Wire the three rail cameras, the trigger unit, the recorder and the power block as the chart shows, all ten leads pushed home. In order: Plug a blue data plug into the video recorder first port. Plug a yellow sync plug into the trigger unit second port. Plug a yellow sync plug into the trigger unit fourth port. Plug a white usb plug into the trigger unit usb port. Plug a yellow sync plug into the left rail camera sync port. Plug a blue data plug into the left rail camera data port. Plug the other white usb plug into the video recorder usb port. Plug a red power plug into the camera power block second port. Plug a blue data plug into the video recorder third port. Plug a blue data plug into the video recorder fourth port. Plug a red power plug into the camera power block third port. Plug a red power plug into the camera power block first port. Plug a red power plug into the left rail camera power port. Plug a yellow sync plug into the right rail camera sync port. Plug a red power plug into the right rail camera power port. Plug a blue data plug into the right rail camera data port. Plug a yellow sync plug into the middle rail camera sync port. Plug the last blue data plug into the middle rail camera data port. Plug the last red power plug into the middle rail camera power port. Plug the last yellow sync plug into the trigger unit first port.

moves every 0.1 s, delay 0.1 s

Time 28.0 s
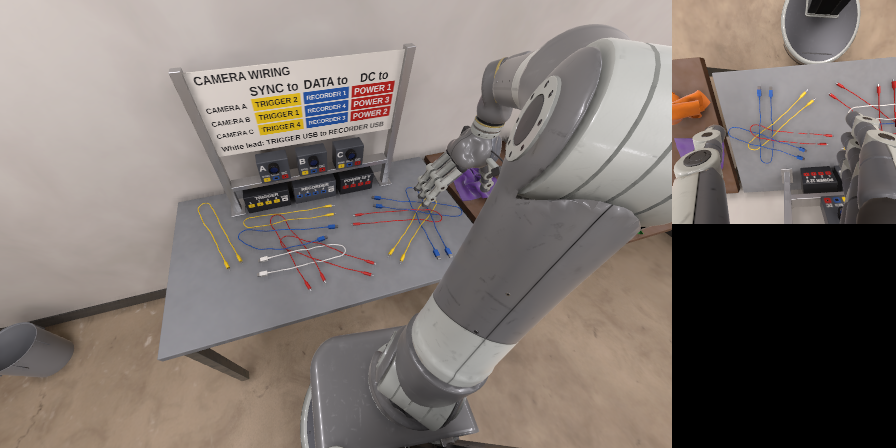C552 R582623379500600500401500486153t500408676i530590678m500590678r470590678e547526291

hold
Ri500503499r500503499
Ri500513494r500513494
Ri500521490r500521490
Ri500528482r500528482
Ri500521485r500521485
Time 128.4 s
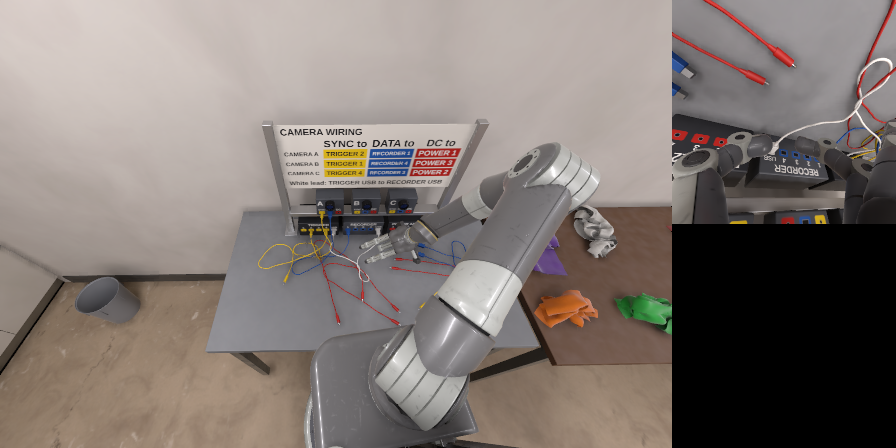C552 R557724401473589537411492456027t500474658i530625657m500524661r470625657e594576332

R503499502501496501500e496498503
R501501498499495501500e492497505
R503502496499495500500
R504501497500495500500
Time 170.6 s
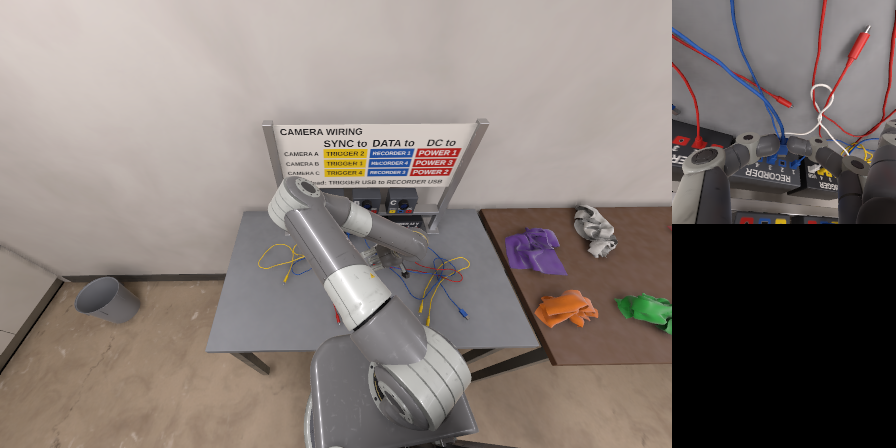C552 R544726390486590541405500468008t500483659i530626656m500514660r470626655e476605345

R489519542501523498500e480518486
R492517538501516499500e492515495
R496515532501509499500
R498511524
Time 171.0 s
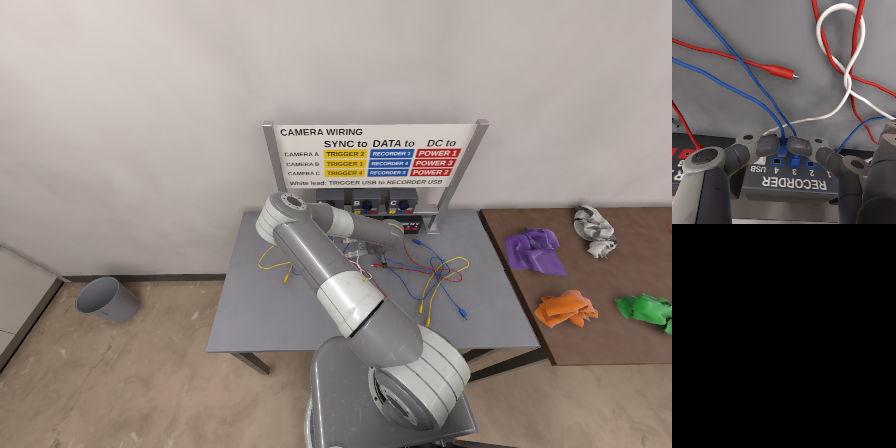C552 R541734407497590543400501492008t500483659i530626656m500514660r470626655e472612343

R498507516500501499500
R499504508
hold
hold
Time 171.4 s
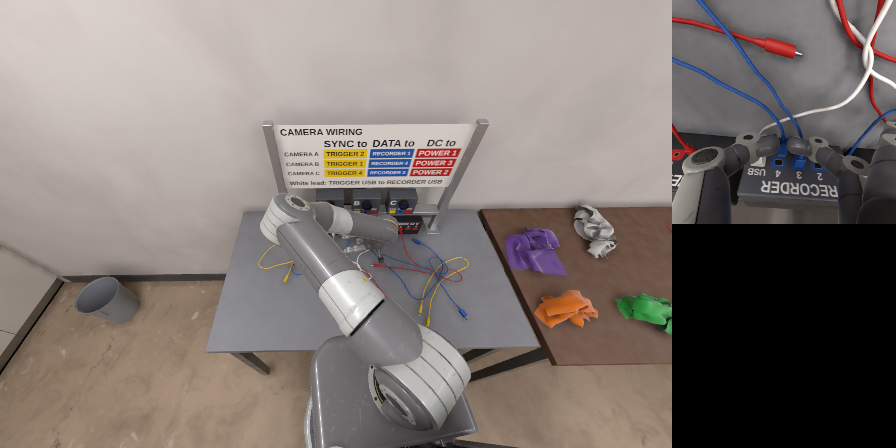C552 R541736411498590543400502493008t500483659i530626656m500514660r470626655e473613344

hold
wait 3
R500500506501501501500
R501501511502502501500
R501501513e508496506
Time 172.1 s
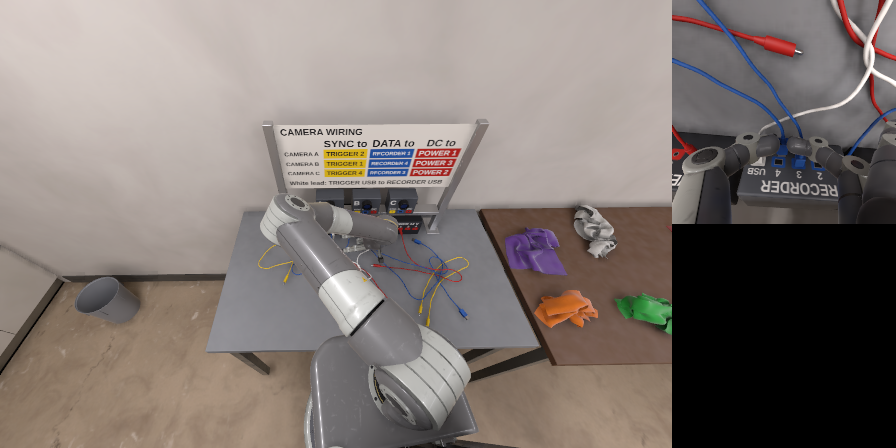C552 R541736413498590544400501494008t500483659i530626656m500514660r470626655e474614345

R501501513501501501500e514489510
R501500511e515488510
R501500508e512488507
R500499507e509491505
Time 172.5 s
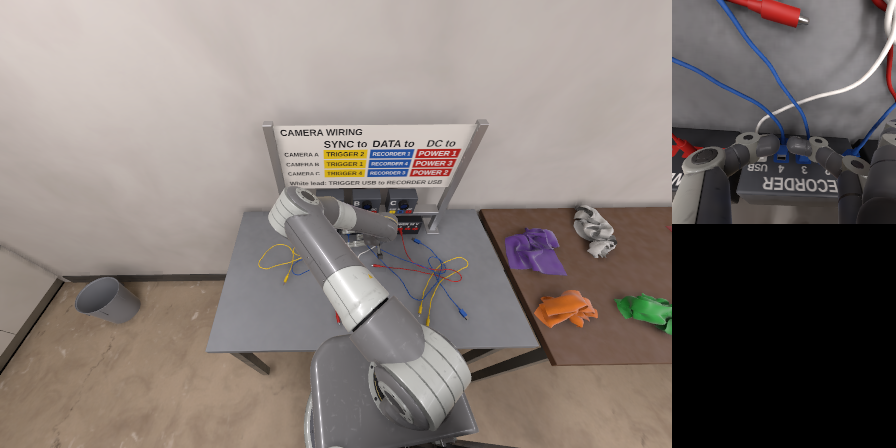C552 R541736418498589545400500495008t500483659i530626656m500514660r470626655e480609348

R499499506e509493505
R500499505e507495504
R500500504
hold
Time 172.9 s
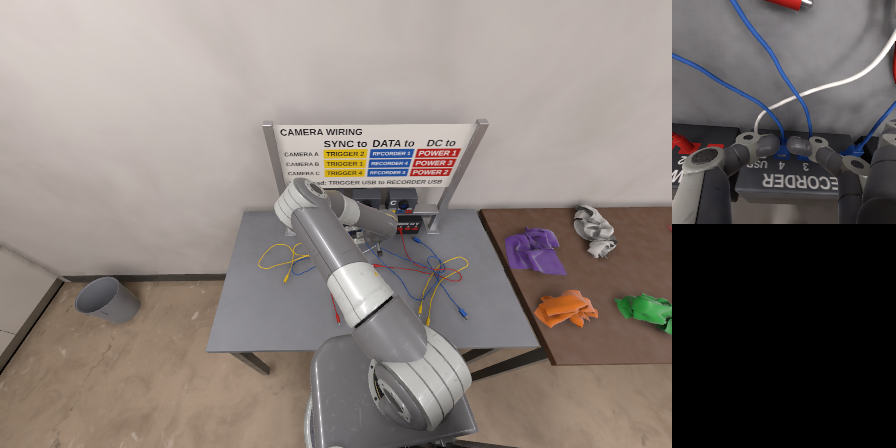C552 R541736420498589545400500495008t500483659i530626656m500514660r470626655e482607350

hold
R500500505
R500500508500499500500
R500500510500498500500
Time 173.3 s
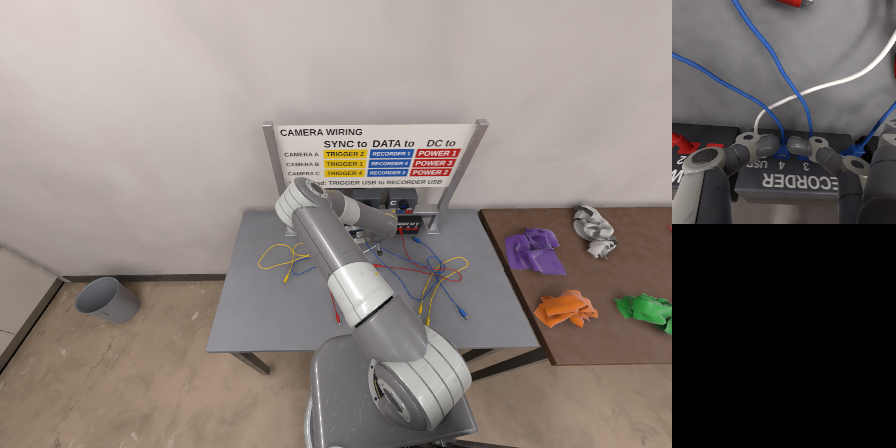C552 R541736421498589545400500495008t500483659i530626656m500514660r470626655e483607350

R499500512
R499500511
hold
hold
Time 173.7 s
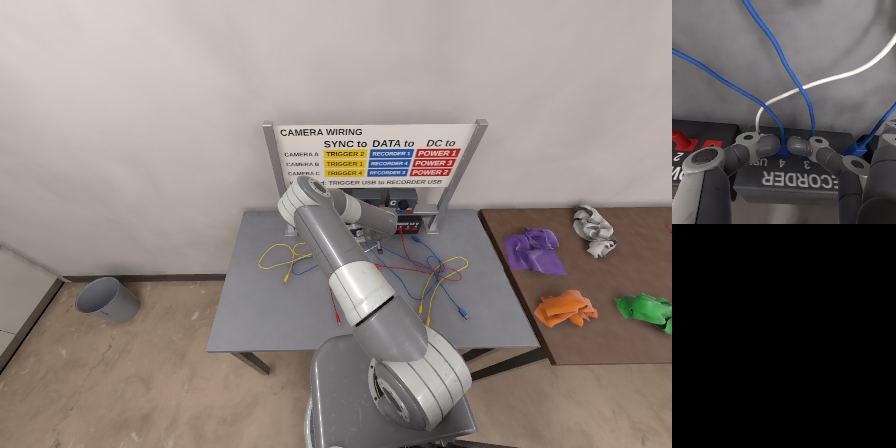C552 R541736422497590545400500494008t500483659i530626656m500514660r470626655e484607351

R499501508t500519487m500471480
R499501504501499500500t500510494i500501499m500485492
R499501501t500499500i500501500m500499500
R500501500t500498500i500501500m500501500
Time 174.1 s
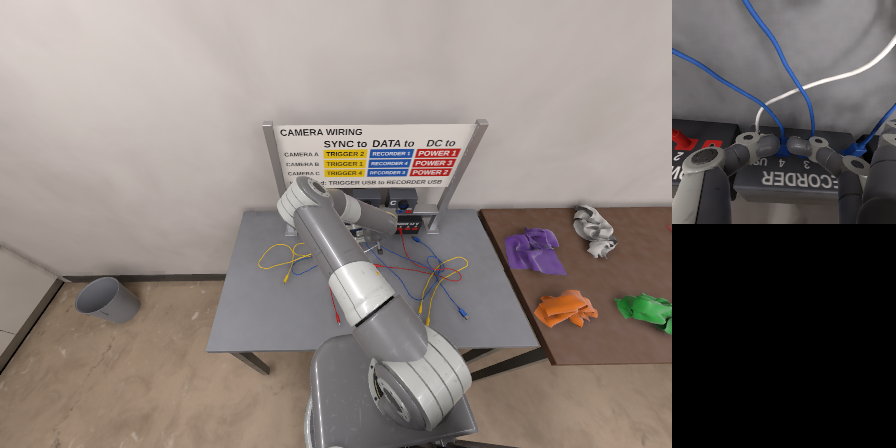C552 R541736422497589545400501493008t500482659i530625656m500514661r470626655e483607350

R500500499t500497500m500503500
R500498492t500495500m500505500
R500493482t500490501i500499501m500509500r500499501
R501484470t500493500e490485490
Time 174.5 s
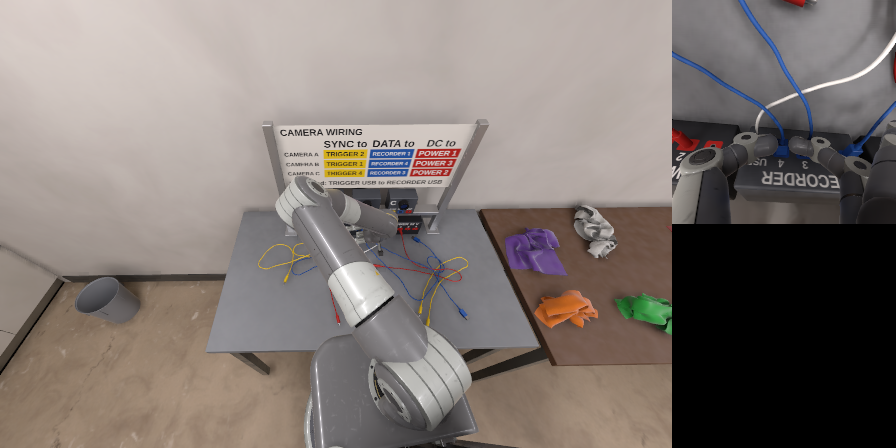C552 R541734417497589545400500493017t500478659i530626656m500518661r470626655e482605349

R502477462500497501500t500496499i500499501e489480488
R504477460500488501500r500499501e498482494
R506481464500479501500
R507489472500473501500
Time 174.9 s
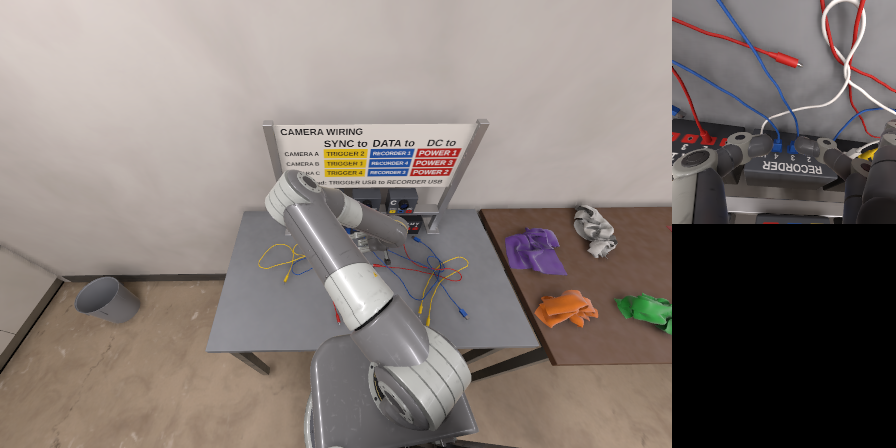C552 R542724401489589545403500476026t500474658i530625656m500523661r470625656e481596347

R508494479499470501500
R507496483499469502500
R507496484499468502500e538495518
R507496483499468502500e535495515
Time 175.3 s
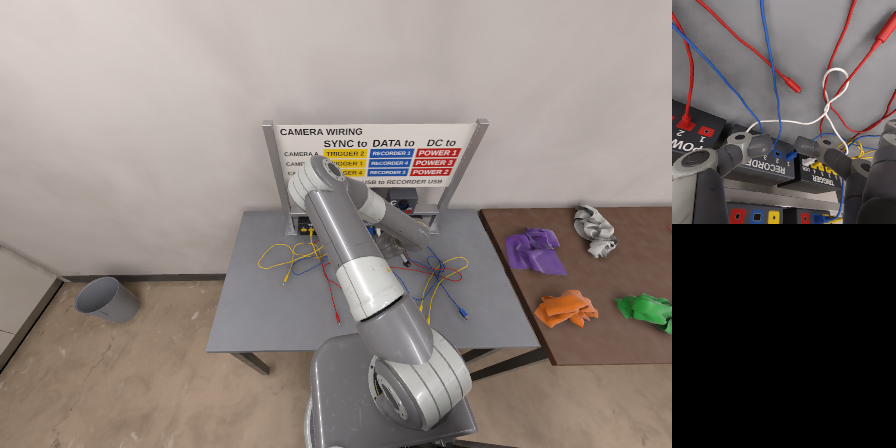C552 R544722392469589534424499435026t500474658i530625657m500523661r470625657e495594354

R507496483499469502500
R507496483499469502500
R506496484499468502500
R506496484498468501500
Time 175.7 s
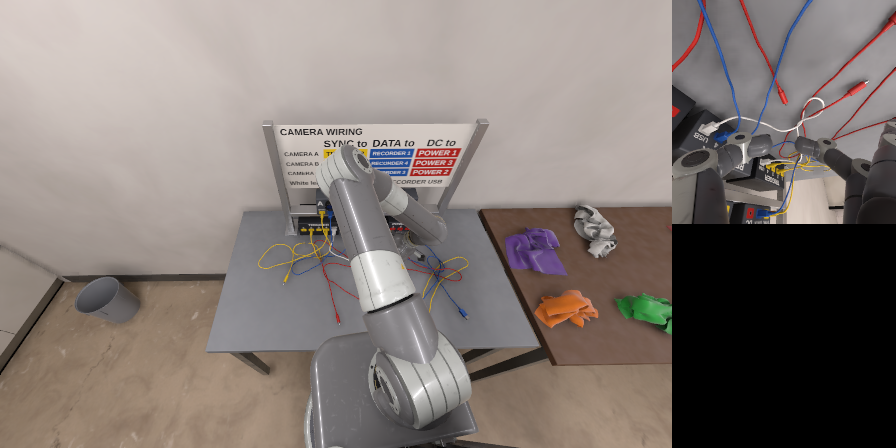C552 R547720384455588515463497407026t500474658i530625657m500523661r470625657e508590358

R506496484498469501500
R506496484498469501500
R505496484498469501500
R505496484498469500500e504500501
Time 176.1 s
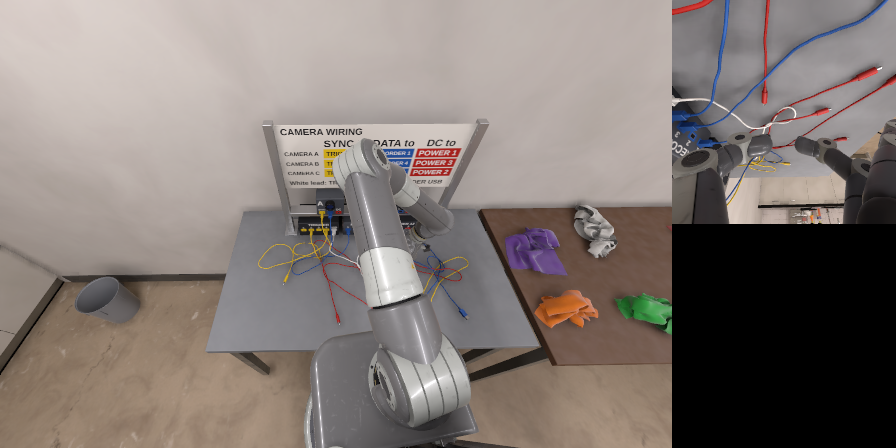C552 R549718376453588491510495401026t500474658i530625657m500523661r470625657e515588359

R504496484498469500500e499500500
R503496483498469500500e495498498
R504496484499469500500
R504496484499469499500
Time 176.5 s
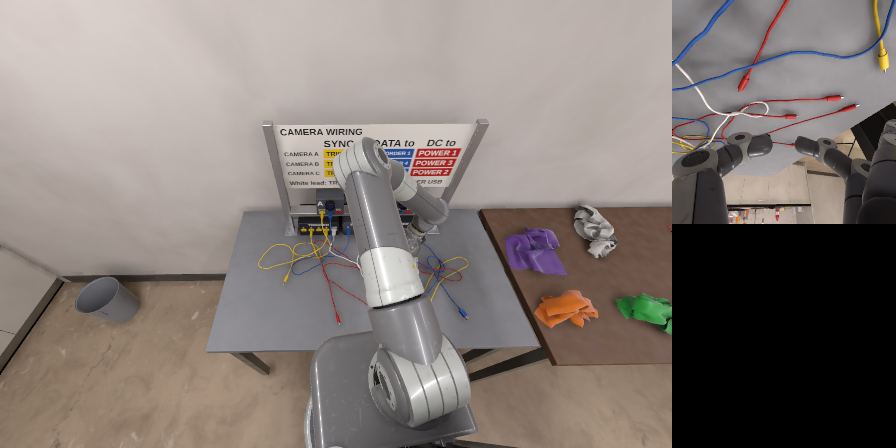C552 R551717368463588469555494417026t500474658i530625657m500523661r470625657e514587358

R503496483498469499500
R503496482498469499500
R503496483498469499500
R502496483499469498500
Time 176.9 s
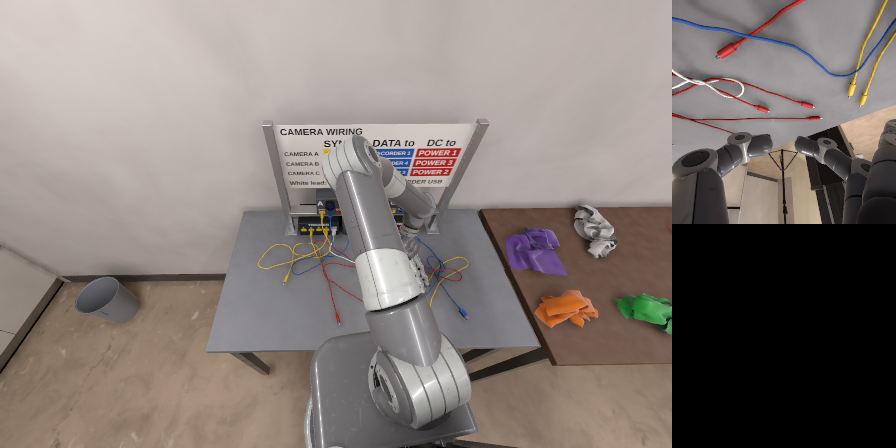C552 R553715360483587454587492452026t500474658i530625657m500523661r470625657e507584355

R502496482499469498500
R502496481499470498500
R502497482499470498500
R502503483499469498500
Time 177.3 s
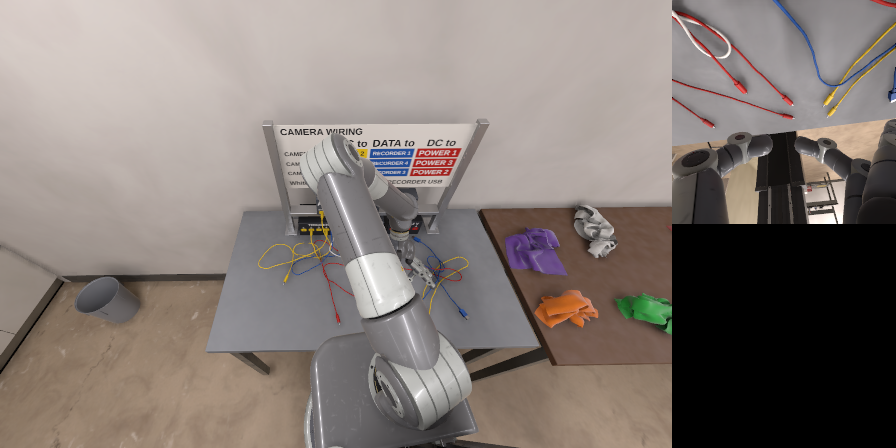C552 R555713352508587451599490497026t500474658i530625657m500523661r470625657e496579348

R502511484499469498500
R501524487500471499500
R501535490500474499500
R501538494500480499500
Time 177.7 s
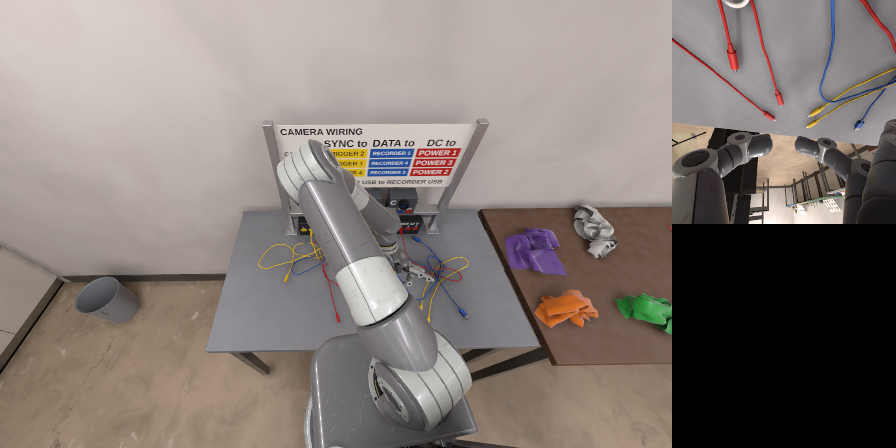C552 R556723347530586459590489541026t500474658i530625657m500523661r470625657e487583345

R499534497501487499500
R499526499501492499500
R500517499501495500500
R500509499
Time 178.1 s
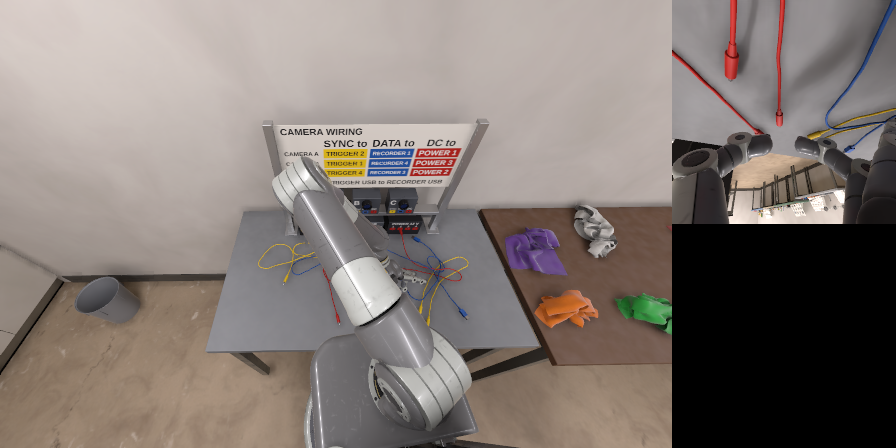C552 R556735346536586464583488554026t500474658i530625657m500523661r470625657e484592347

hold
R500500500500500500500
hold
hold
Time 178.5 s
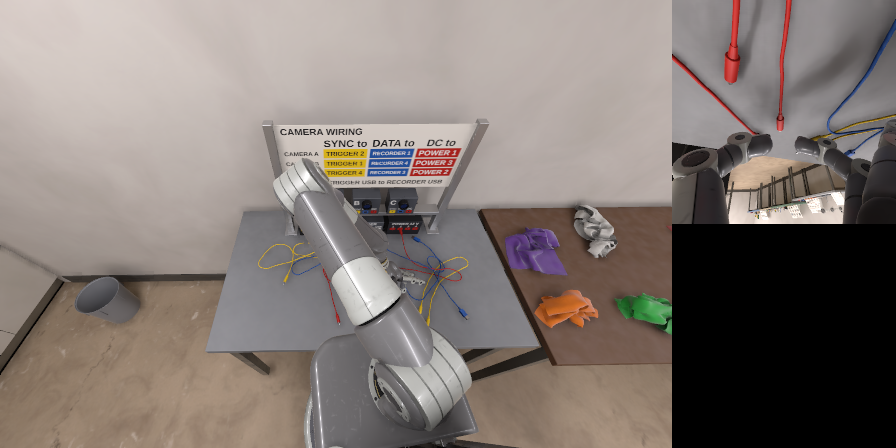C552 R556736346536586464583488555026t500474658i530625657m500523661r470625657e484592347

R501507500t500506500m500494499
R501515499
R500517499500499500500
R500516500t500504500m500495500
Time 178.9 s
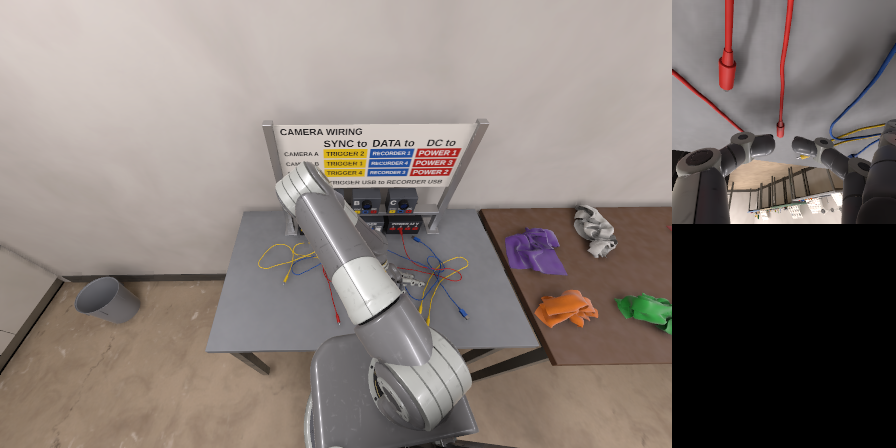C552 R556741345536586464582488555016t500479658i530625657m500518660r470625657e485597349

R500513499m500495500e497513502
R500509500t500503500e497510501
R500505500t500503500m500495500e500504501
Rt500504500m500495500e500500500
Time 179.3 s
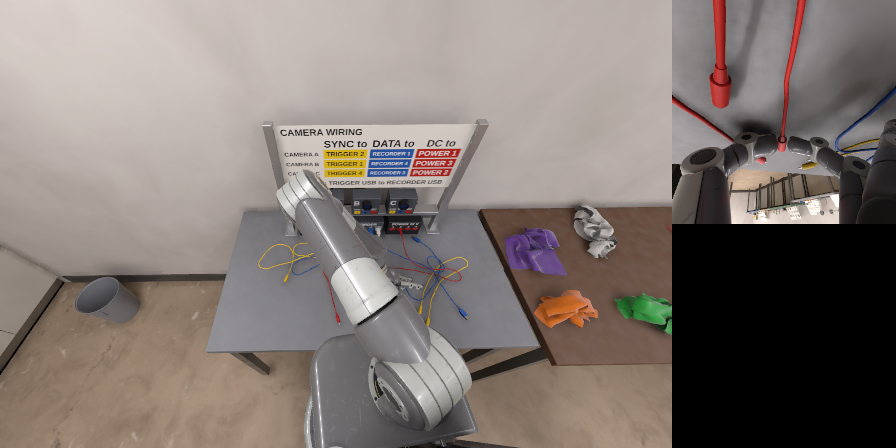C552 R556746345537586464582488555009t500482658i530625657m500513660r470625657e484602350

Rt500504500
Rt500504500m500495500
Rt500502498i500499501m500494497r500499501
Rt500509494i500496504m500483489r500493506
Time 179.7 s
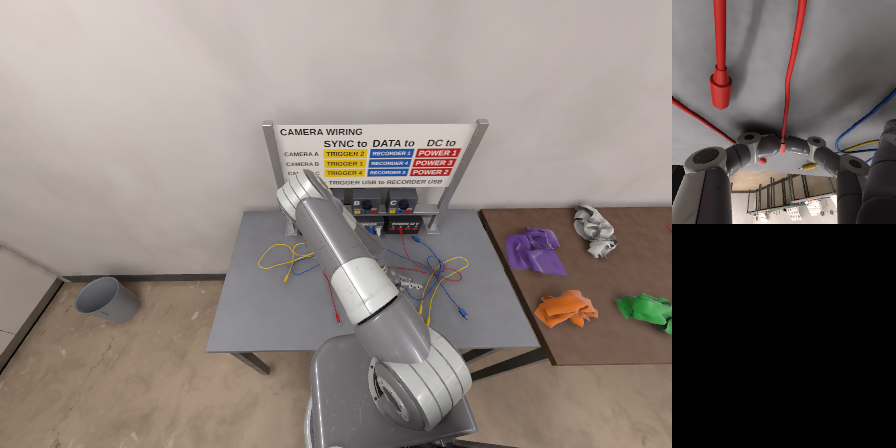C552 R556745346536586465582488555004t500484658i530625657m500511661r470625657e484601350

Rt500515489i500492507m500474480
Rt500514491i500491508m500477483r500493506
Ri500492507m500476483r500492506
Rt500511493i500490507m500481487r500492506
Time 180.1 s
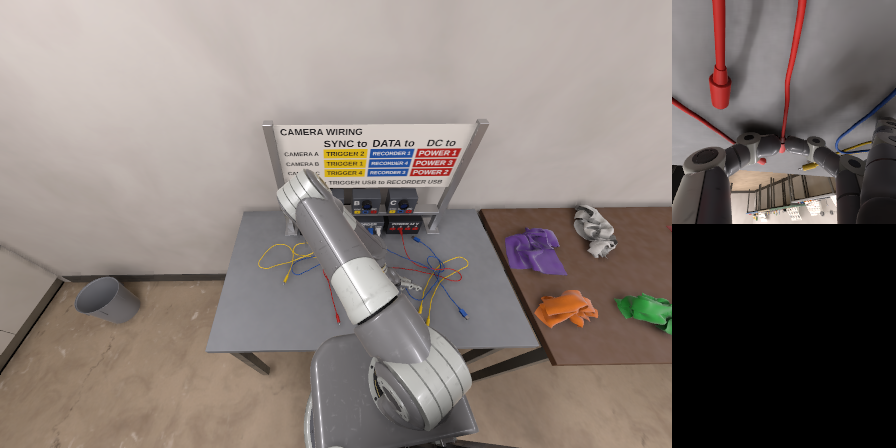C552 R556745346536586465582488555004t500484658i530616664m500511661r470617663e484601350

Rt500509494i500507494m500483489r500508493
Ri500512489r500512490
R500501500500500500500
Ri500505496
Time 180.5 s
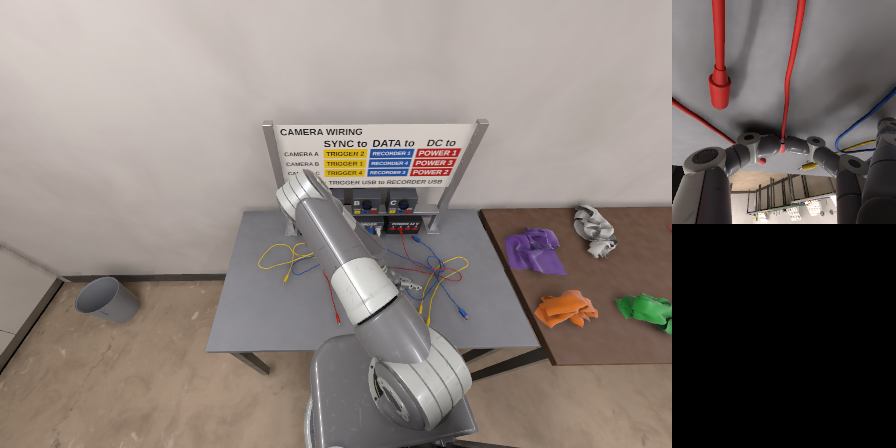C552 R556745346537586465582488555004t500484658i530624657m500511661r470624657e484601350

Ri500497503
Ri500495505
Ri500497503
hold
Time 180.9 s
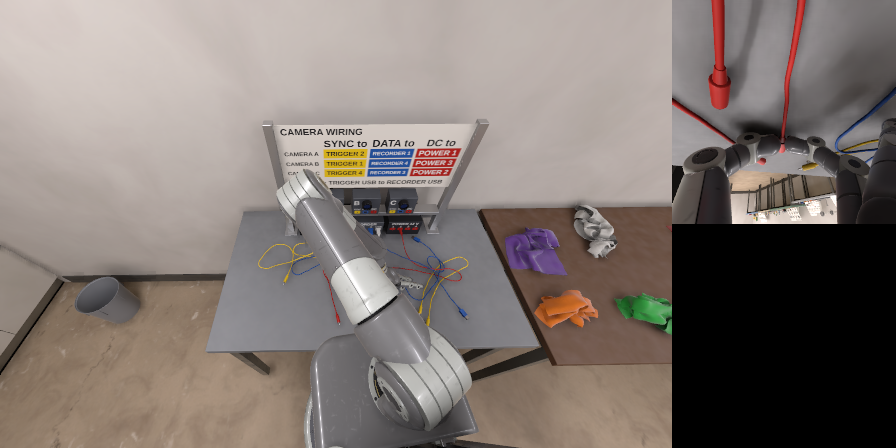C552 R556745346537586465582488555004t500484658i530622659m500511661r470626656e484601350

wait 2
R503492498500498500500
R508482495500496499500
R519472492501492499500
R531468489501488499500
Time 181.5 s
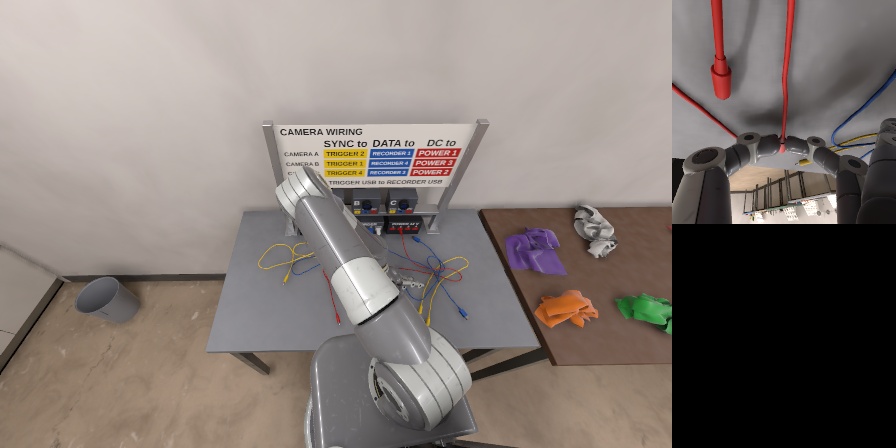C552 R559740344539586467579487559004t500484658i530622659m500511661r470626656e485594348

R543473488501484499500
R551481488501482499500
R554484488501481498500
R555485489501480498500
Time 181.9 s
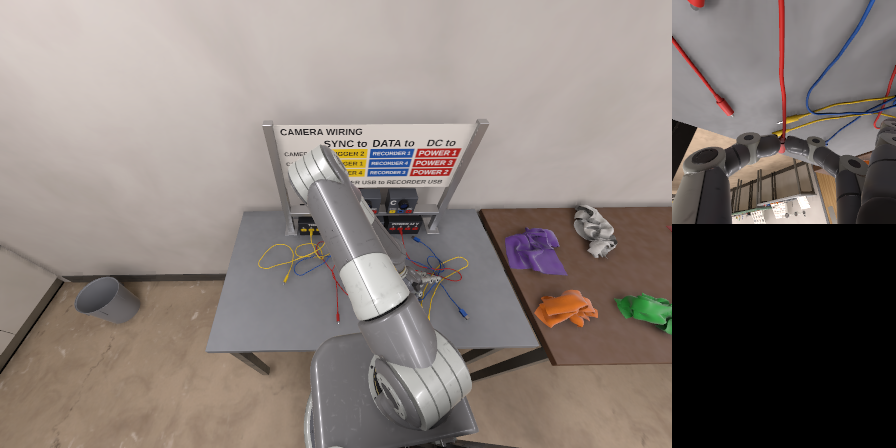C552 R579729339546586479562485577004t500484658i530622659m500511661r470626656e500583352

R554486493501477498500
R551487500502474498500
R541490510503471499500
R530493518503469499500
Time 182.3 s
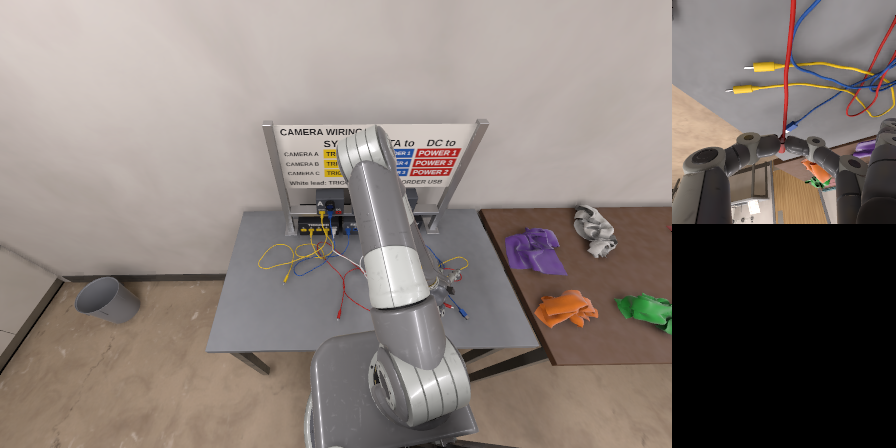C552 R602723338552585500529483594004t500484658i530622659m500511661r470626656e524577355

R520495527504469499500
R512498533504469500500
R508500536503469501500e526504502
R505501537503469501500e526505501
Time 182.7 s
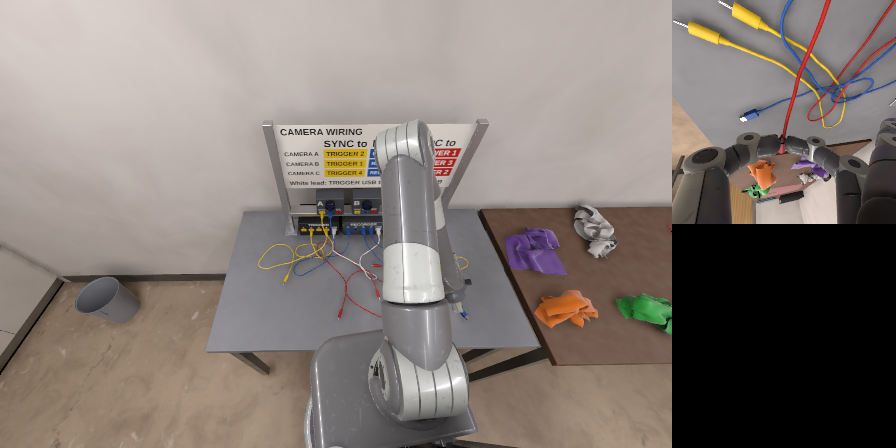C552 R610721351545585528482478596004t500484658i530622659m500511661r470626656e538576356

R501502538503468501500e527505500
R498503538503468502500e526506500
R494504539503469502500e525507500
R489506539503469502500e521509501
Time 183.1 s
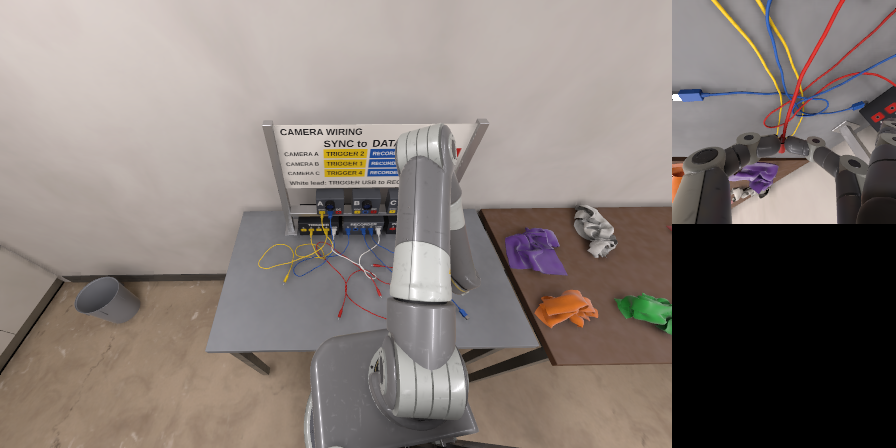C552 R609722368525584548440474576004t500484658i530622659m500511661r470626656e548579356

R483507538502468503500e515512503
R479509538501468503500e510514504
R473511539501468503500e506517506
R469512539501469503500e502519507
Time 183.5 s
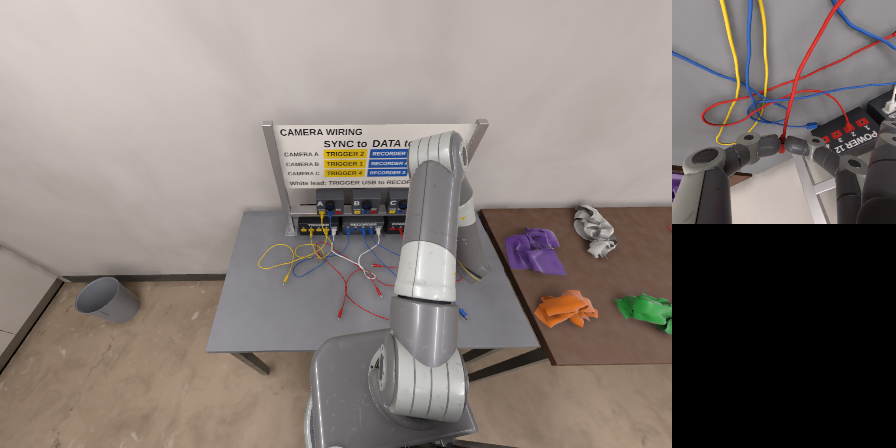C552 R600726386496583555413470539004t500484658i530622659m500511661r470626656e552585358

R470513540501473503500e498521508
R473514540500478503500
R480514537500485502500
R486512532500491501500
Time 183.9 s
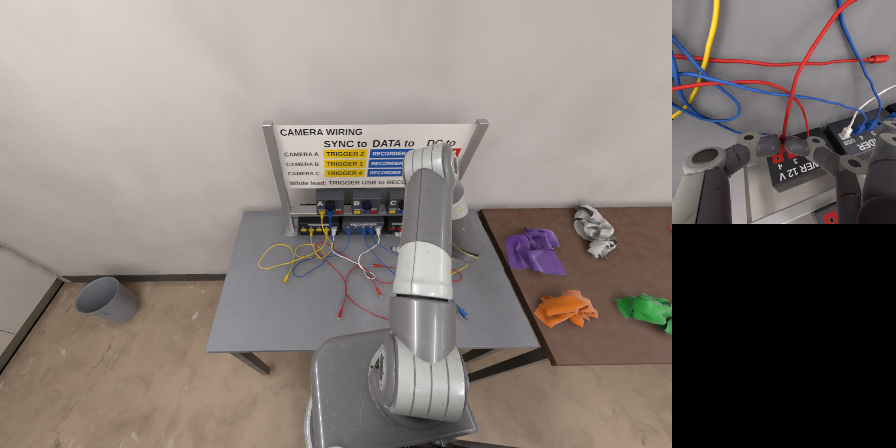C552 R587732403472582550406467503004t500484658i530622659m500511661r470626656e551594361

R492509523
R496506516501499500500
R498503508
hold
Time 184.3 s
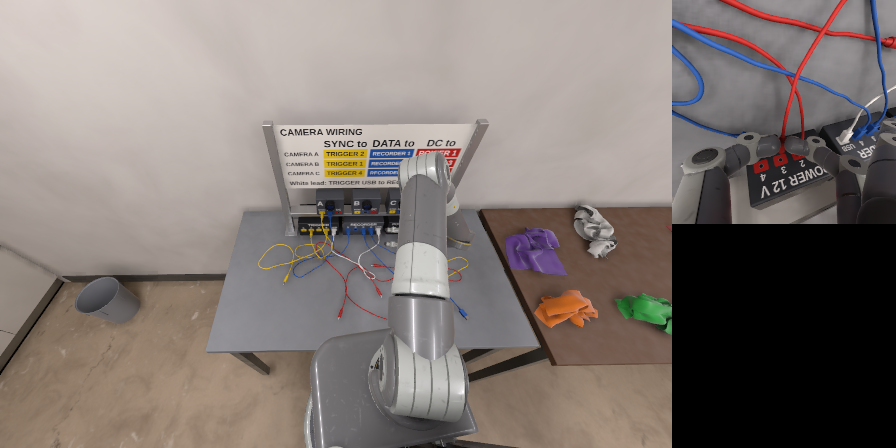C552 R584736412469582548406466497004t500484658i530622659m500511661r470626656e551598362

hold
hold
R500500500
hold
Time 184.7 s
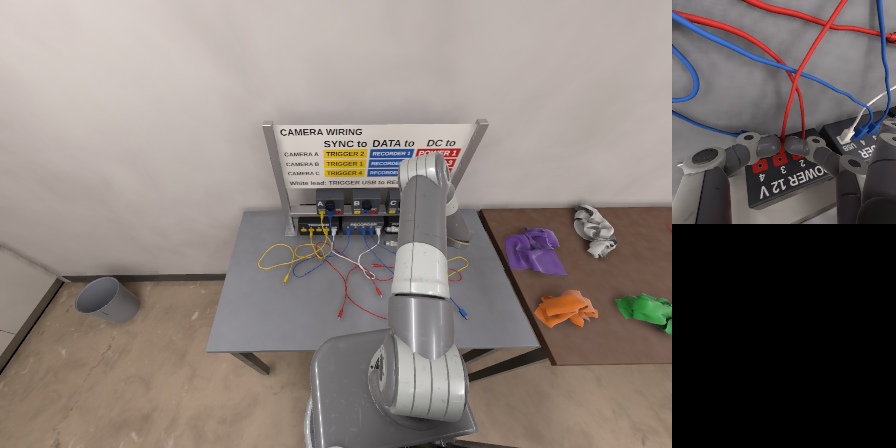C552 R584736412469582548406466497004t500484658i530622659m500511661r470626656e551598362

hold
R500500506
R500500512499500500500
R500501514
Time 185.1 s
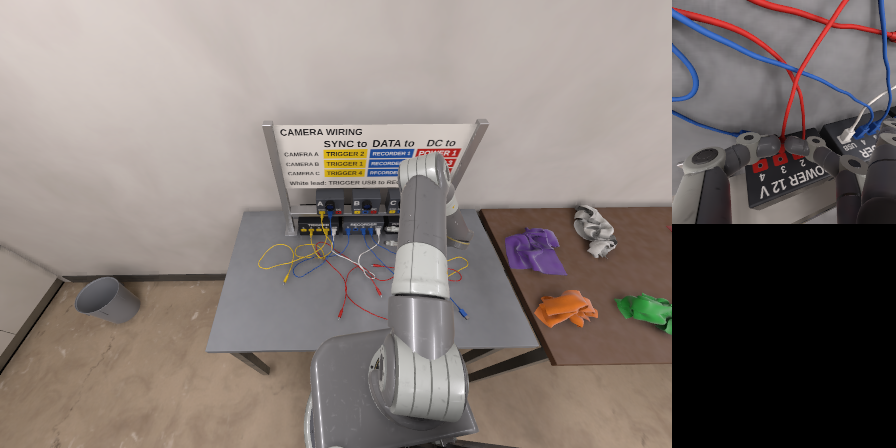C552 R584736414469582548406466497004t500484658i530622659m500511661r470626656e550599363

R500501514
R500500512
R500499509
R499500508
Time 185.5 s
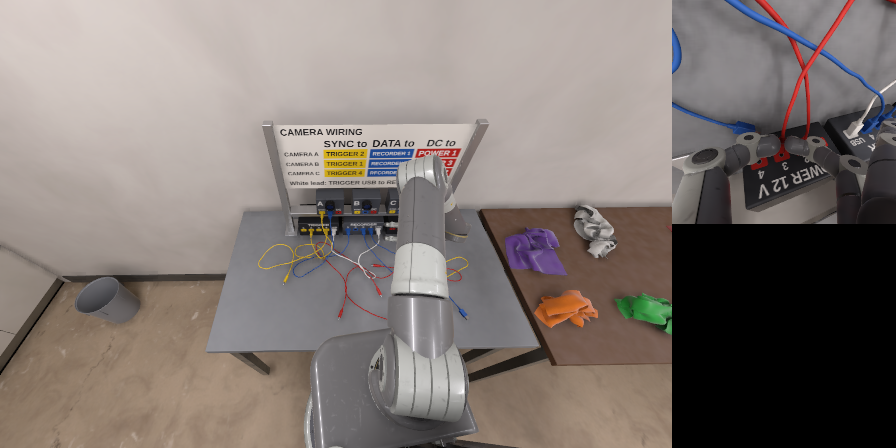C552 R584736420469582548406466497004t500484658i530622659m500511661r470626656e550601363

R499500507
R500499505
hold
hold
